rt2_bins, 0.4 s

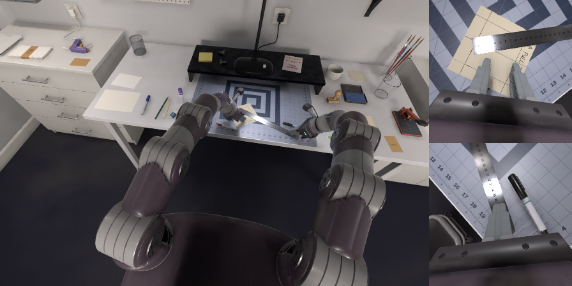R 640 -251 21, 31 47 -83, 83 -56 0, 0. L 693 -1 21, 42 -40 -82, -69 -73 0, 36. Camera 12 11 786, 55 10 -83, 17 -99 0

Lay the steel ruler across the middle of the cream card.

0 144 182 127 127 128 128 254 128 128 128 128 128 128 158
